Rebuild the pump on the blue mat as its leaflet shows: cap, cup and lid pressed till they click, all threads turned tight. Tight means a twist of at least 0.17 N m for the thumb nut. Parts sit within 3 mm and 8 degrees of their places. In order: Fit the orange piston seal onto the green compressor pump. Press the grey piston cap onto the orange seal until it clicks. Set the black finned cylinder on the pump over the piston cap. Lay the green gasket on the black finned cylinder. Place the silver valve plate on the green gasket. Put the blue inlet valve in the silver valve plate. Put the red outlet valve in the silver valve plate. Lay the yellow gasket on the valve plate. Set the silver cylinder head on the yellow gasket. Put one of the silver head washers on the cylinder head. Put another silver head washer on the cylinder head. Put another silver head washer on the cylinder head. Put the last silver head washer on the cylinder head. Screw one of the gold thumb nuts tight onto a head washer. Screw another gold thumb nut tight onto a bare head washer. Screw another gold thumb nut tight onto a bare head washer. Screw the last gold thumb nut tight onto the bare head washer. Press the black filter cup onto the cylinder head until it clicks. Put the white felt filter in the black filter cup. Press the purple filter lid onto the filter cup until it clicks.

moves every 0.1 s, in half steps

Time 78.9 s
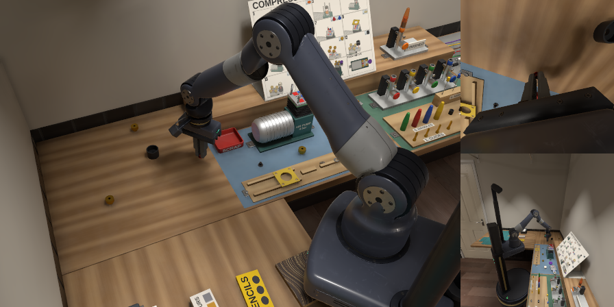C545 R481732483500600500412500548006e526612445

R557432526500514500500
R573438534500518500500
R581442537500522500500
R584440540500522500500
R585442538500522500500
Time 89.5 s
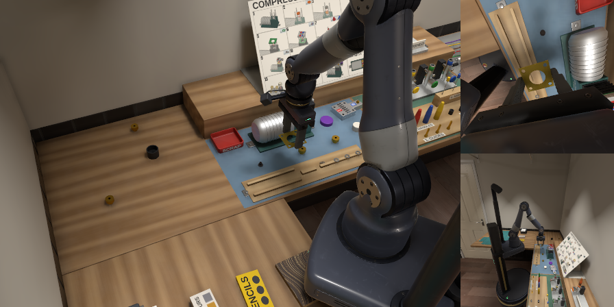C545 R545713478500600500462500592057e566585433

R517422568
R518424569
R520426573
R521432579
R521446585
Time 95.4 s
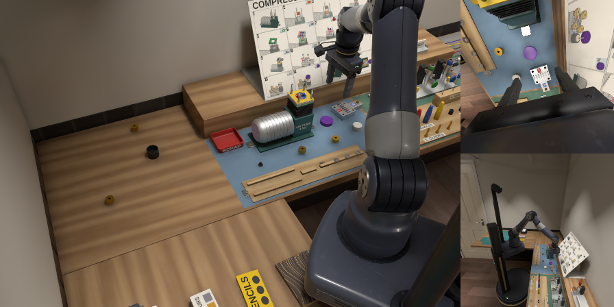C545 R587712534500600500454500589072e585606466

R558568530501494498500
R543566520
R524556512
R509540505
R500518500
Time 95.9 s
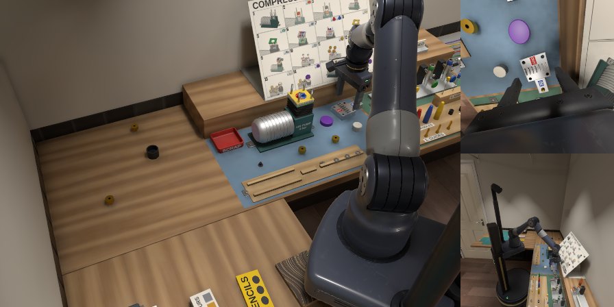C545 R599730540500600500451500587072e590617475

R500504497
R500498497
hold
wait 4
R500512497500498500500
R500524497
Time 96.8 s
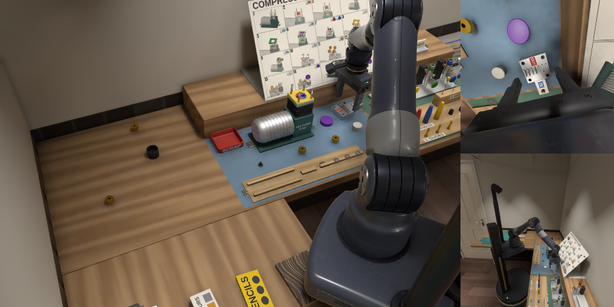C545 R599732540500600500450500587072e590618475

R498530499
R498528499
R498526499
R500520497
R500512497
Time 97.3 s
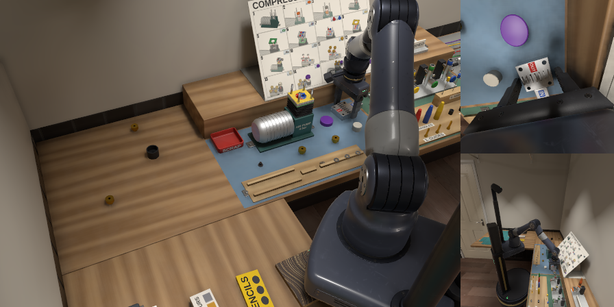C545 R598739540500600500450500587072e591622478

hold
hold
R500498500500500500460
R500498500500500500460
R500498497500500500460
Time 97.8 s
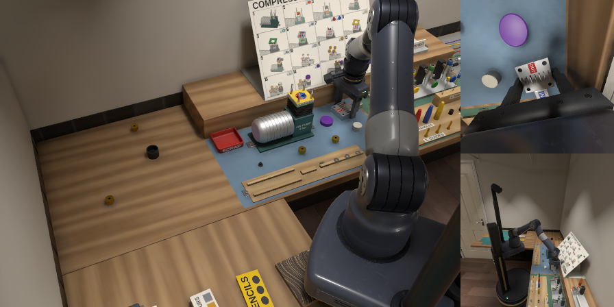C545 R598740540500600500450500587058e591623478

R500498497500500500460
R498498499500500500490
R500498500500500500490
R500498500502500501490
hold
R500498497500500500500
hold
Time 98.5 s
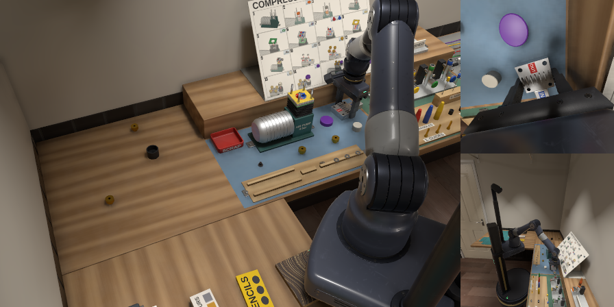C545 R599740540500600500450500587058e591623478

hold
R498482499
R497462497
R492438494
R483424489500502500500
R470416483
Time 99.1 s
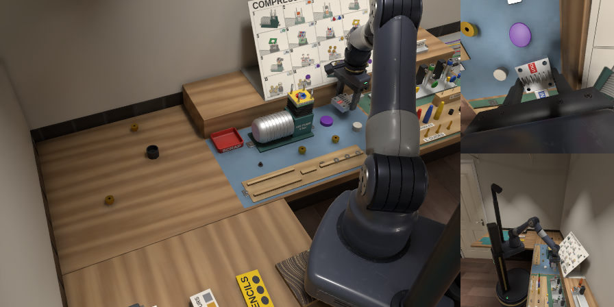C545 R597729539500600500451500587058e589615474

R458414476500504500500
R452414471500504500500
R450414470500504500500
R449414471500504500500
R447414470500506500500
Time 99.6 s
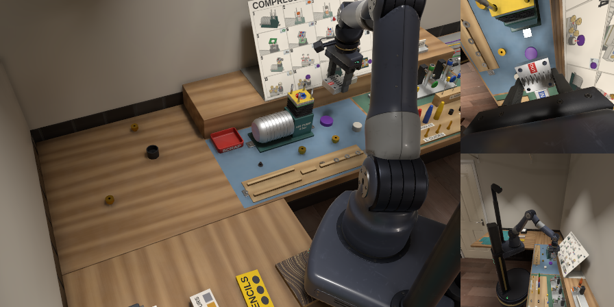C545 R584706532500600500454500589058e582600461

R444420467499506502500
R440424466499506502500
R432436463500506500500
R425452459500506500500
R428484459500506500500
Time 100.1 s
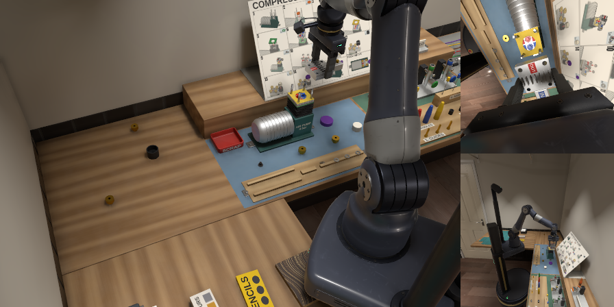C545 R566688523500600500459500591058e575591447

R437516464500506500500
R461530478
R482532490
R497518497499500502500
hold
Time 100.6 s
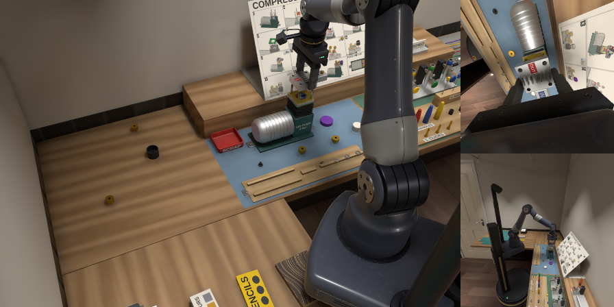C545 R557694518500600500462500592058e571591447

hold
R501498498
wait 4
R500504500
R500510500
R501510498
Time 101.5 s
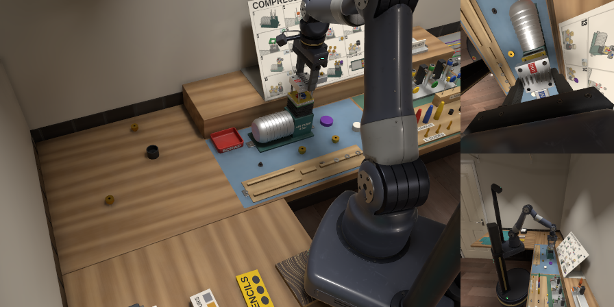C545 R557695518500600500462500592058e571591447

R501508498
R501508498
R501506498
R501502498
hold
hold
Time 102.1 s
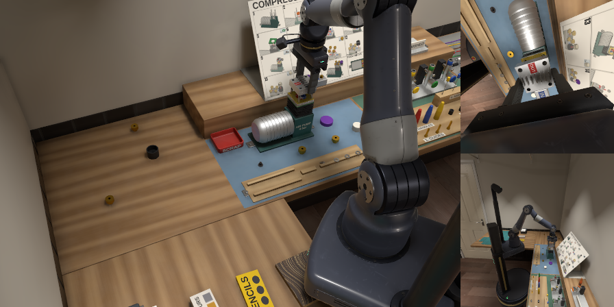C545 R557697518500600500462500592058e571592448

R500516500
R500534500
R500536500
R501524498
R500510497
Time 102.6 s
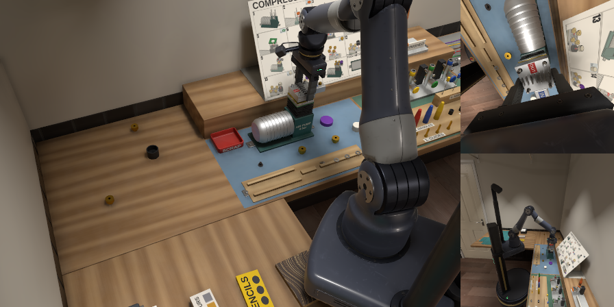C545 R557704518500600500462500592058e571594452

R500504497501500498510
R501500498501500498509
R501498498500500500500
hold
hold
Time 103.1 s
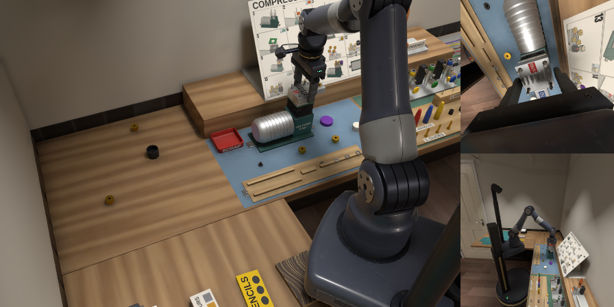C545 R557705518500600500462500592068e570594452

hold
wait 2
R501482498
R501462498
R500444497
R504436493500500500460
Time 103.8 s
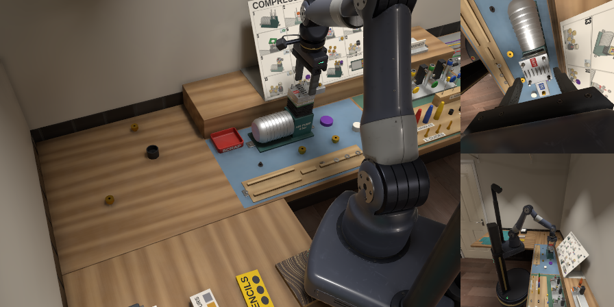C545 R557696518500600500462500592067e571592448

R517440473500500500460
R533456450500500500460
R544492430500500500467
R549528424
R545554429
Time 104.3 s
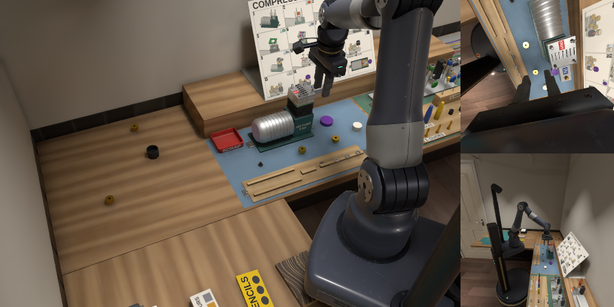C545 R567693502500600501462499592027e576584435

R541568438
R536578444
R536584447
R533584450
R532584451
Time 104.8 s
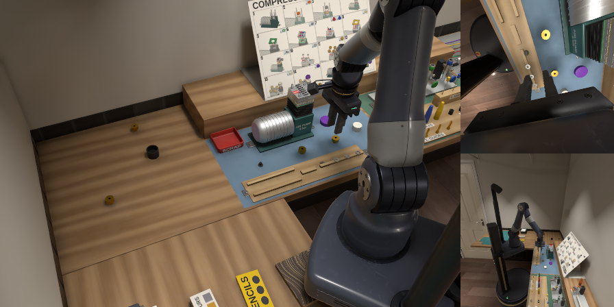C545 R577715487500600500462500592025e579586438

R526582459
R520578470
R511560483
R505542491
R501520498
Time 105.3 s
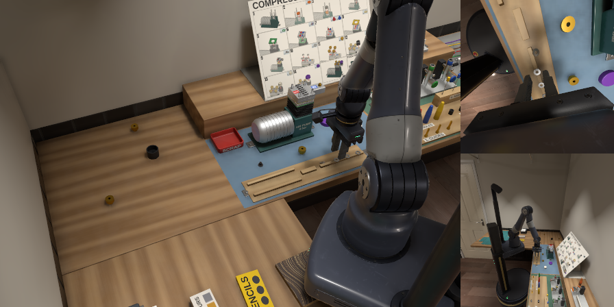C545 R580732481500600500462500592025e580593451

R500506500
hold
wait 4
R498512499
R498524499
R498526499
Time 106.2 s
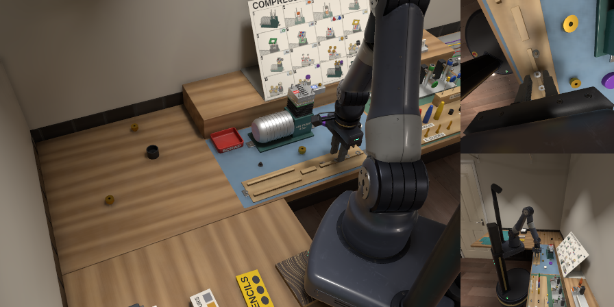C545 R580734481500600500462500592025e580595455

R500522497
R500514497
hold
hold
R500498500500500500475
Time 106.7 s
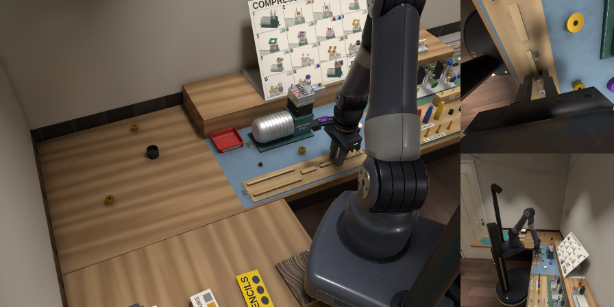C545 R580738481500600500462500592025e580598457

hold
hold
hold
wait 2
R501482498
R498460499
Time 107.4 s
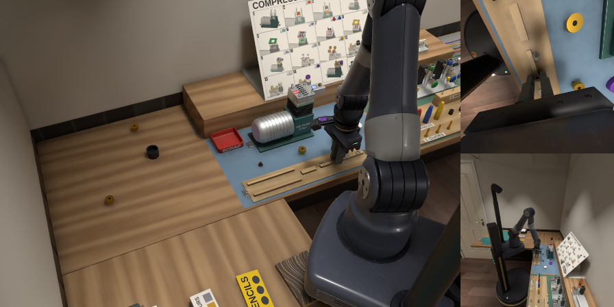C545 R580736481500600500462500592015e580597456

R486440501
R469428503
R448426507
R431428511
R425428516
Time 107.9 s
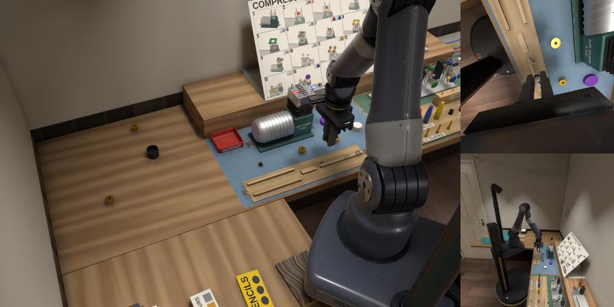C545 R572720483500600500462500592015e575587440

R427426523
R438426538
R450428552
R466430567
R478436578
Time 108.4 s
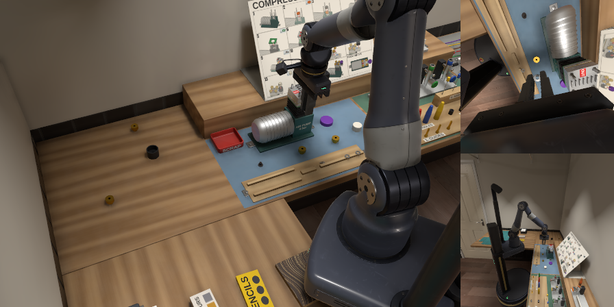C545 R554698495500600500462500592015e572584433

R487456580
R492478573
R496506546
R499526517
R500522500
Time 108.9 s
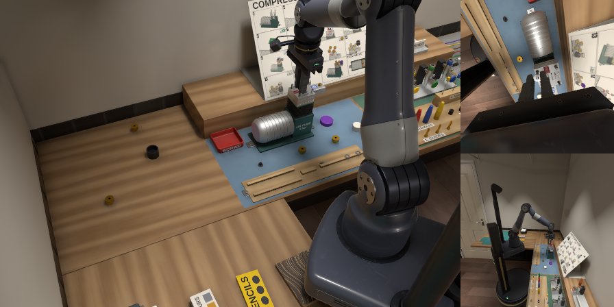C545 R552695510500600500462500592015e570588442

R500508497
hold
hold
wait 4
R500502500
R500504500
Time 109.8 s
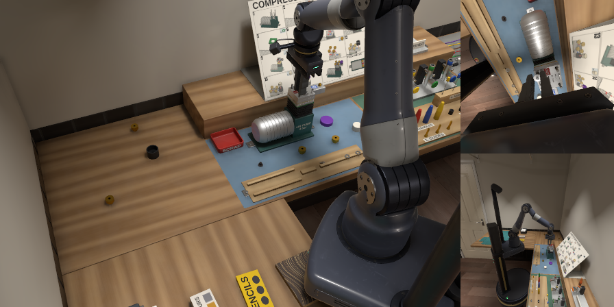C545 R552696510500600500462500592015e570589443

R500508500
R501508498
R501508498
hold
hold
